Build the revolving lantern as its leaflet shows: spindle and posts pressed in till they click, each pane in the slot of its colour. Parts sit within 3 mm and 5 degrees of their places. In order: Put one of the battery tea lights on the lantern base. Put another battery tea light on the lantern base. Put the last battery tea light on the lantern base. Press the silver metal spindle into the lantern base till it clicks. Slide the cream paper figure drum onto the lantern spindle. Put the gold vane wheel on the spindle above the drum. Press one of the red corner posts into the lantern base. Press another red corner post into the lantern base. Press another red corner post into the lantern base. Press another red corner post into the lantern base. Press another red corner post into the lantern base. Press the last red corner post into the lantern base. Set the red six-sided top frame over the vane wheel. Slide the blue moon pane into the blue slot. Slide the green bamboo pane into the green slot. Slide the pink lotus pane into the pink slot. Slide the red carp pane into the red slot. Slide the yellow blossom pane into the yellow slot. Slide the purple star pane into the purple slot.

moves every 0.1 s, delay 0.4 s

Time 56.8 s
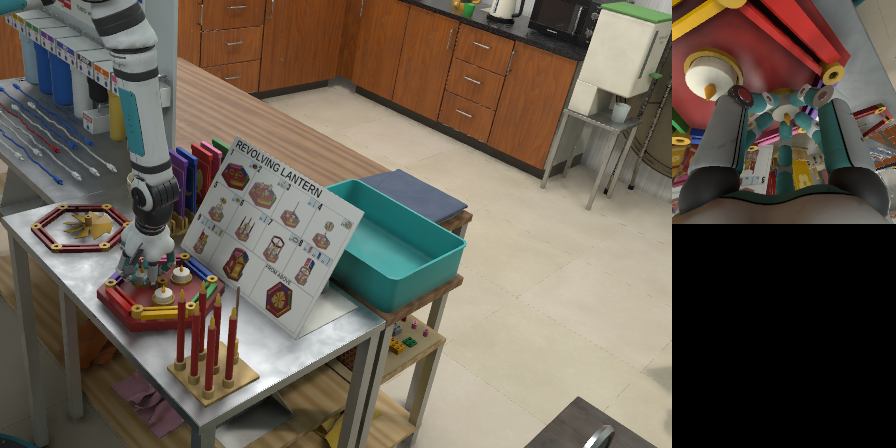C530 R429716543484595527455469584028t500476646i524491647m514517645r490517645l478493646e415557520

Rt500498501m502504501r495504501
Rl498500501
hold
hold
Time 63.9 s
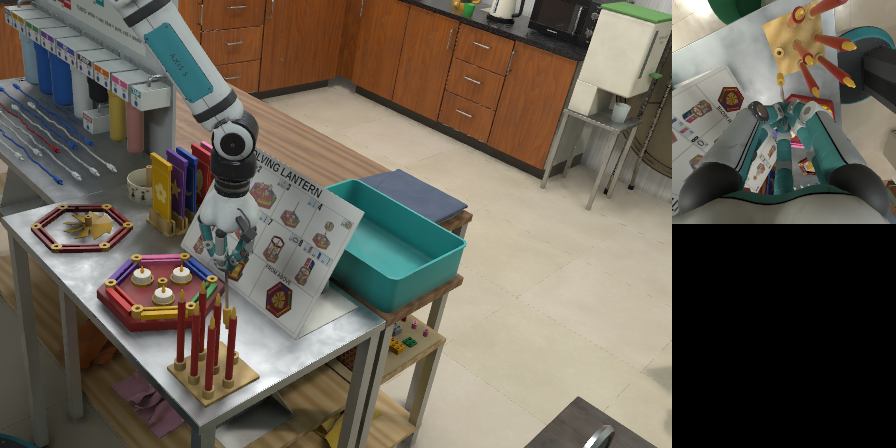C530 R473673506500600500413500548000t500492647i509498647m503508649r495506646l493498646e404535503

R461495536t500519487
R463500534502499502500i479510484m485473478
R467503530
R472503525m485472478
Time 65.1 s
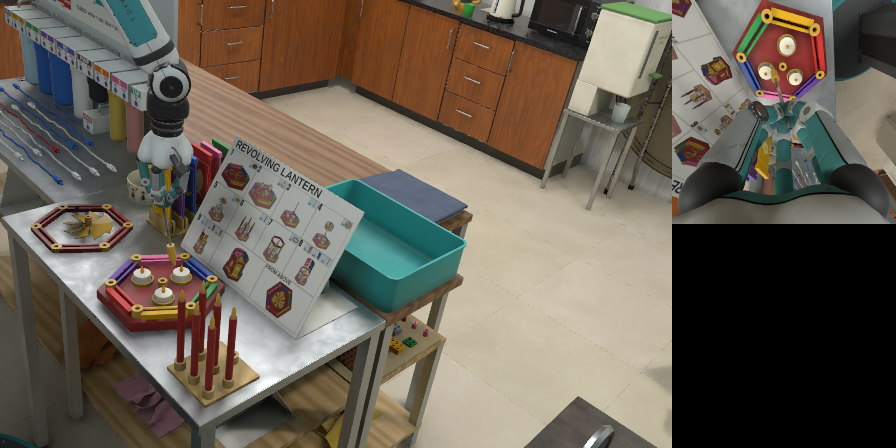C530 R439670541496600502411496546000t500493646i508497647m503509650r495507647l494498645e389523520

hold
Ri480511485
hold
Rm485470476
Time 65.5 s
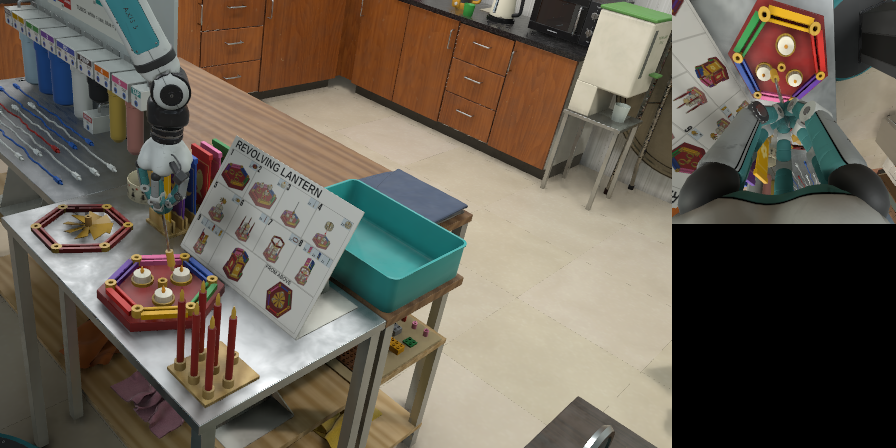C530 R439672541495600502411495545000t500493646i508497647m503509650r495507647l494498645e390524520

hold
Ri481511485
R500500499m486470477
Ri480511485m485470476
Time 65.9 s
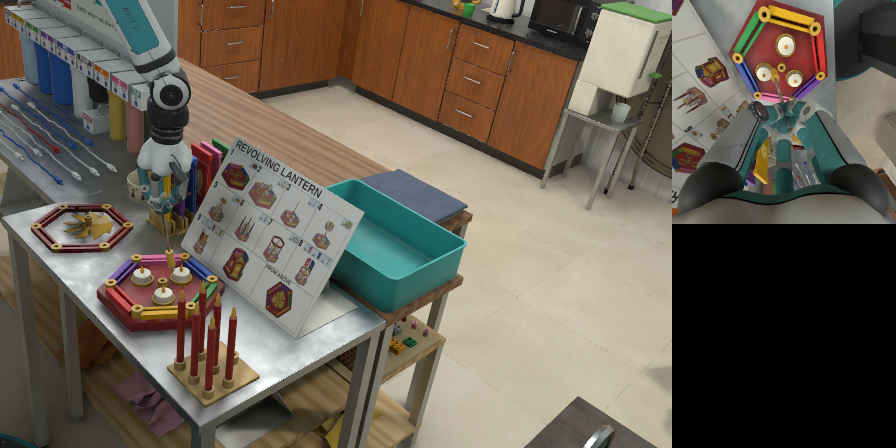C530 R439672541496600502411495545000t500493646i508497647m503509650r495507647l494498645e390524520

hold
R500499499
Rt500516490i485511489m488472480r513481484l519506486
Ri483511487m487472478r514481483
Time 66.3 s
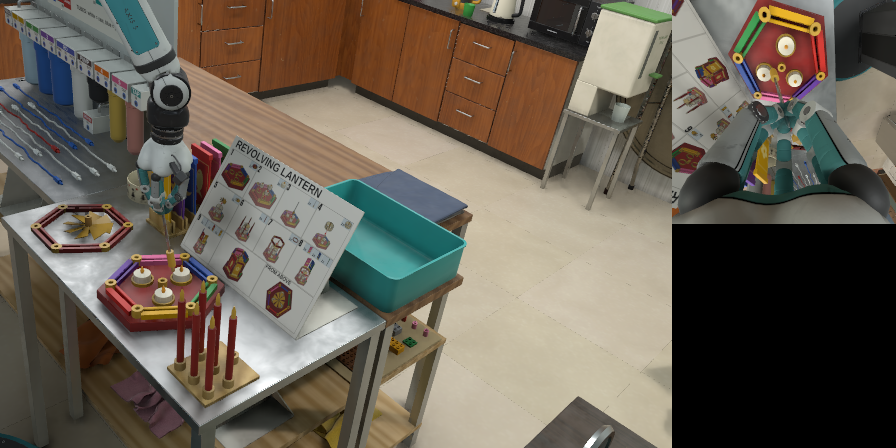C530 R439673541496600502411495545001t500493647i508497647m503509650r495507647l493499645e390524520

Rt500517489m486471478l521506485
R500500499500500502500i484511488m487471478r514480483
R500502499500500504500t500518488i483512487m487471477l521506484
R501504499500500506500i481512486m486470476r515480482
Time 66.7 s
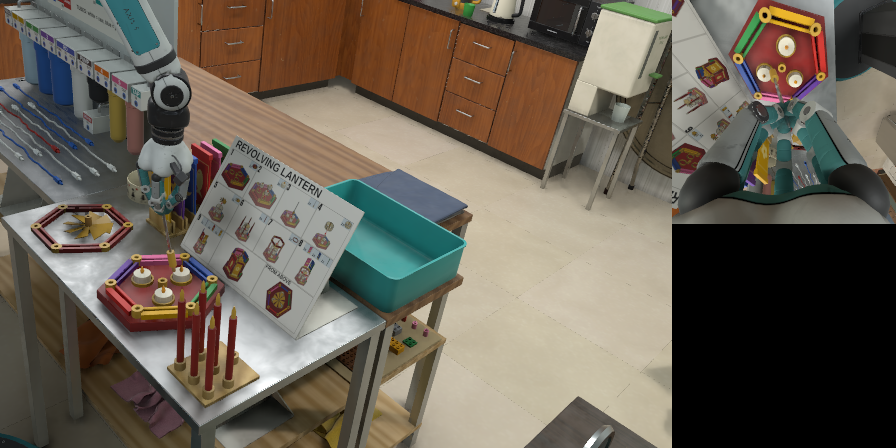C530 R439673541496600502411495545000t500493647i509497647m503508650r495507647l493499645e390524520

R500505500499500507500i482512486m485470476
R501505500499500507500t500514491i487509490m489475482r511484487l517505489
R500505499499499506500i487509491m489475483
R500504499r511484487
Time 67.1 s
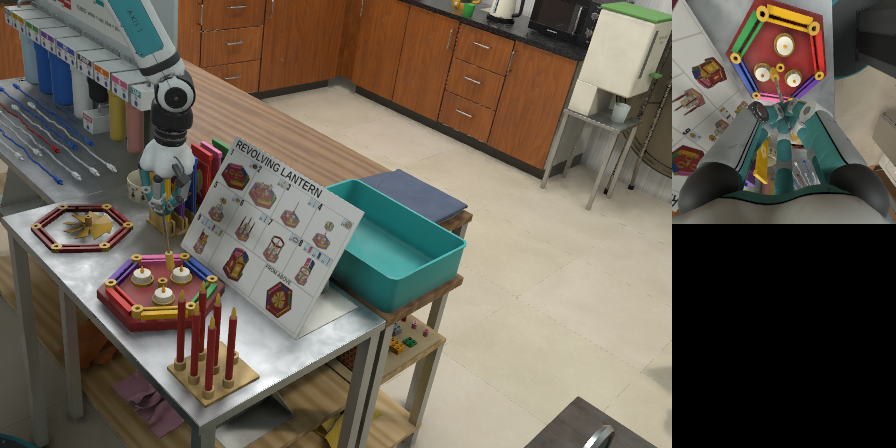C530 R440674541490599502411490545001t500493647i508497647m504508650r495507647l493498645e393526520

R499503499500500501500i486509490m488475482
Ri487509491m489475482
R500500499i486510490m488474481
Rm488475482
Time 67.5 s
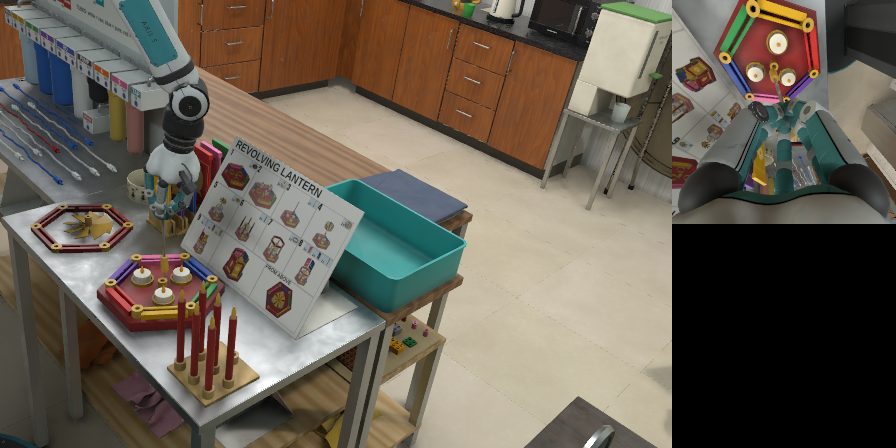C530 R440676541482598501412484545000t500493647i509497647m504508650r495507647l494498645e396530521

Ri487509491m489476483
Ri486509490
Ri487509491
R499500500500500501500m489475482
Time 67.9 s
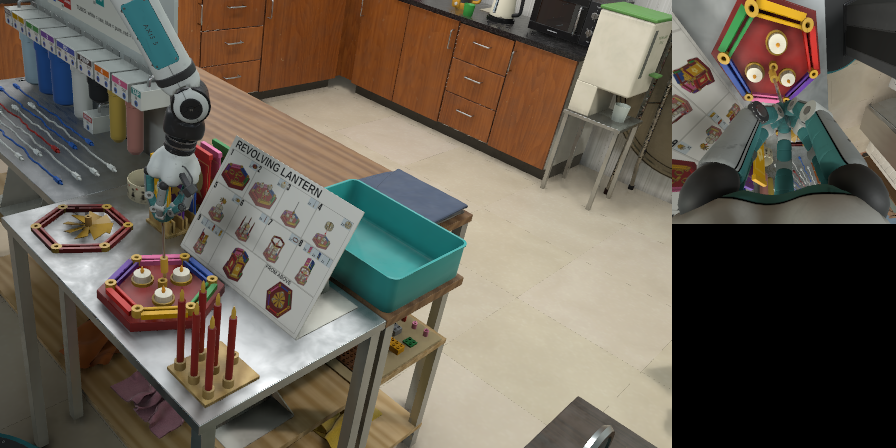C530 R440677541482598501412483545001t500493647i509497647m504508650r496507647l494499645e397531521

R499501500499500501500i486509490
R499503500498500501500i487509491m488476483l516505489
R498505500498500501500m489476483
R498505500499500501500
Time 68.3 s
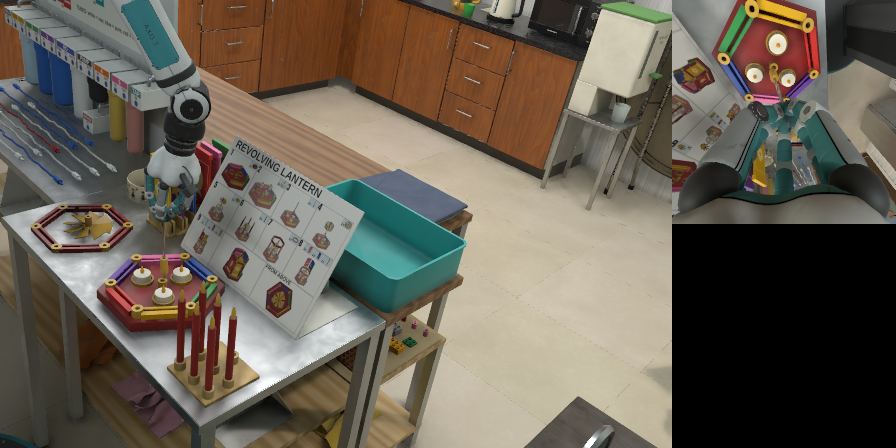C530 R440677541481598501412483545001t500493647i509497647m505508650r496507647l494498646e397531521

R498506499t500515490i484510488m486474480r512482485l518505487
R499507499t500517489i483511487m486472478r513480483l520506485
Rt500519487i481512485m484470475r514478481l522506483
Rt500518488i475508481m481473477
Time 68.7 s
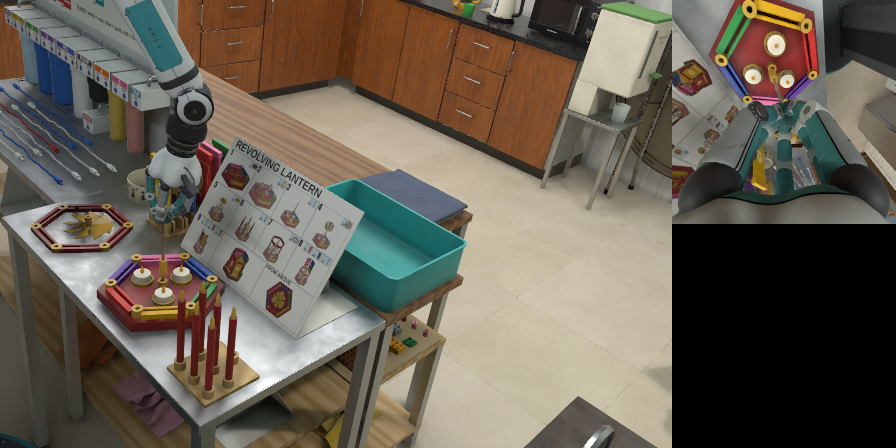C530 R440678541480598499413483546000t500493646i509497647m505508650r496507646l494499645e398532522

Ri474508480
Ri475509481
R498504499
R498500499m482473477
R498498499
R499496500
R499495500
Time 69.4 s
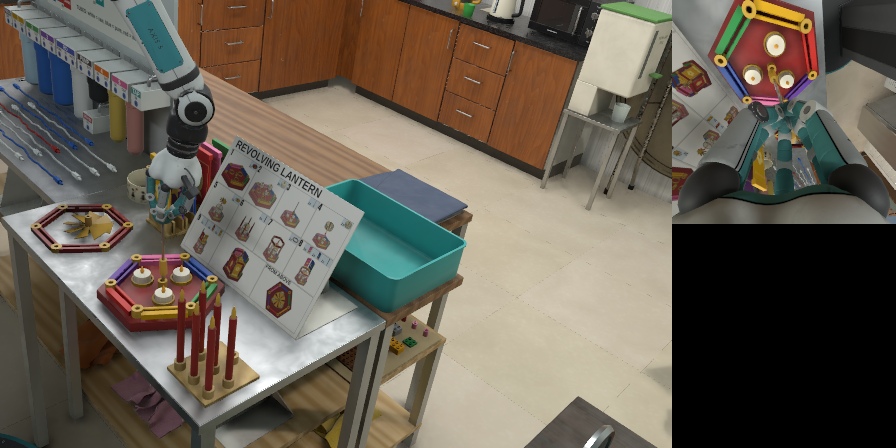C530 R440678541480598499413482546000t500494646i508497647m504508650r496508646l494499645e399533522

R499495499
hold
hold
hold
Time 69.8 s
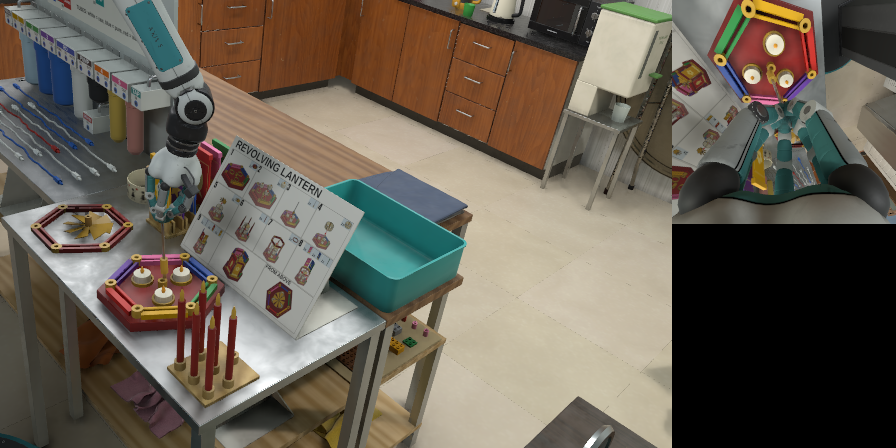C530 R440677541480598499413482546000t500493646i508497647m504508650r496507647l494499645e398532522

R500499499499500501500
R500499499498500501500
R500499500498499501500
R500499500498499501500
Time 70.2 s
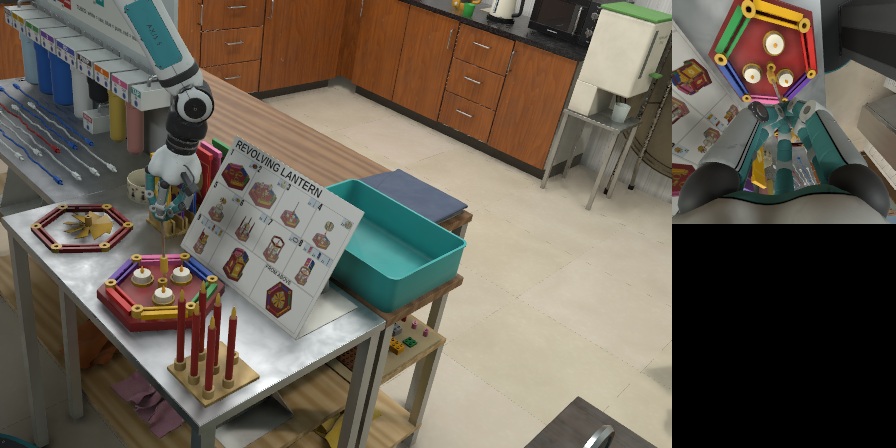C530 R440676541480598499413482546000t500493646i508497647m504508650r496507647l494499645e398531522

hold
hold
hold
R498501498
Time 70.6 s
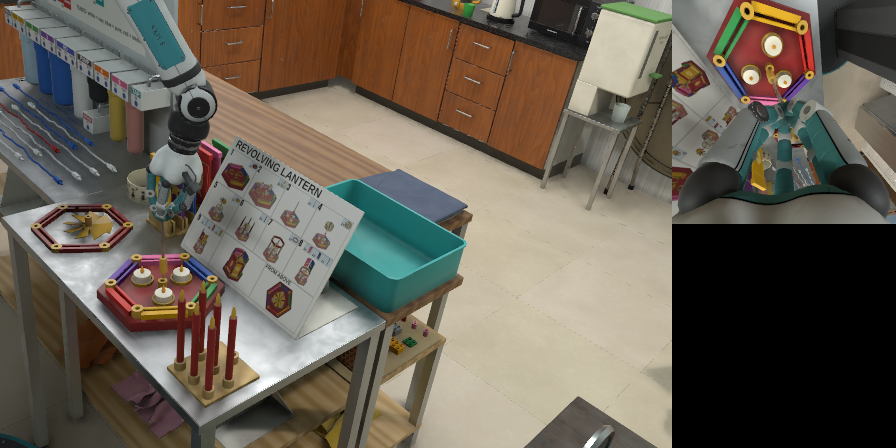C530 R440676541478597496413482545000t500493646i508497647m504508650r496508647l494499645e398532523

R498502497
R498504497
R498505498
R498505499
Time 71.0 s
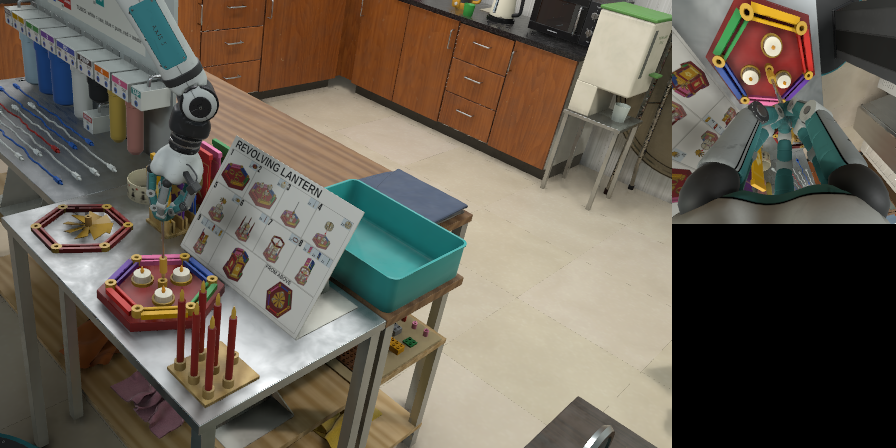C530 R440677541478597496413482545000t500493646i508497647m504508650r496508647l494499645e398533523

R499503499
hold
hold
hold
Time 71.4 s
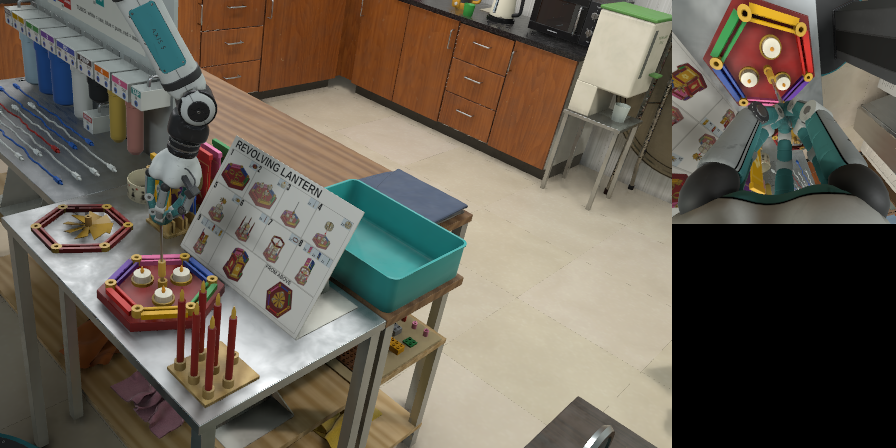C530 R439679540478597496413482546000t500493646i508497647m504508650r496508647l494499645e399534523

R499501500
R499503500
R499505499
R500505499
R500505499
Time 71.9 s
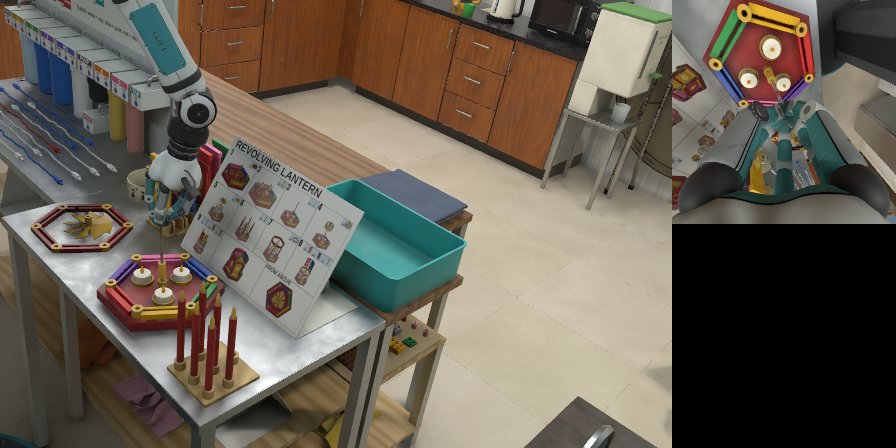C530 R439679540478597496413482545000t500494646i508497647m504508650r496507647l494499645e400534523

R499505499
R499506499i475508480m483472477
R499508499i474508480
R498508499
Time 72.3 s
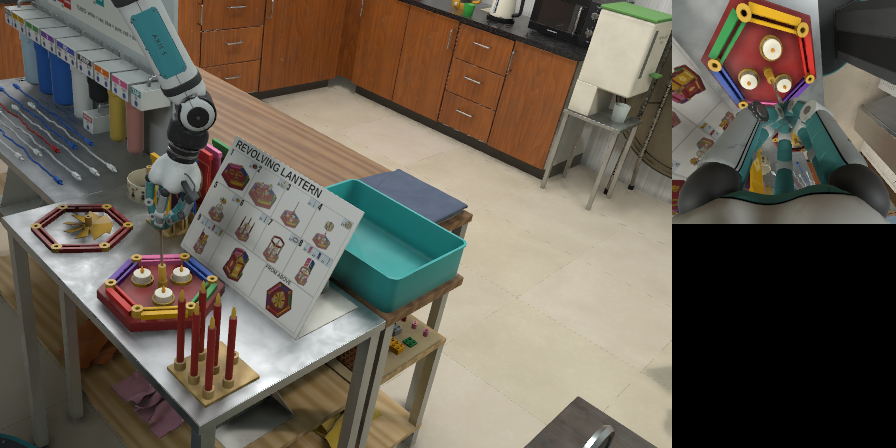C530 R439682540478597496413482545000t500494646i508497647m504508650r496507647l494499645e401535523

R498507499i475508481m482473477
R498506499
R498503498
R498501498
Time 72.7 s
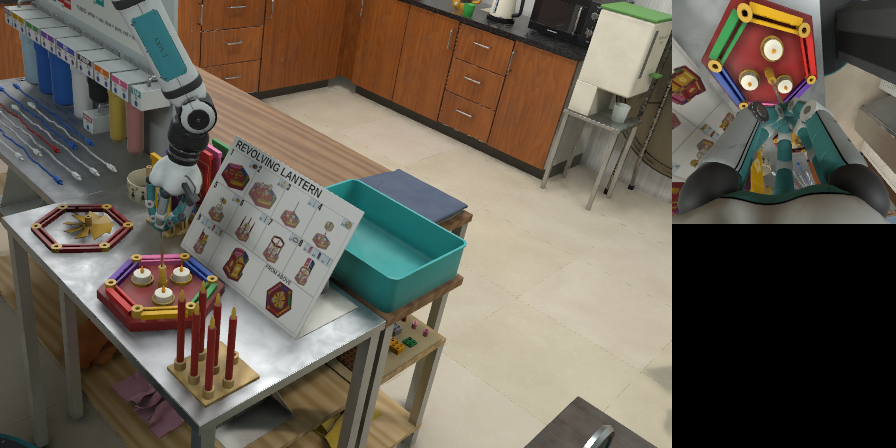C530 R440682540478597496413482546000t500494646i508497646m505508650r496508647l494499645e401536524

R498499499
hold
R498499498
Rm483473477
hold
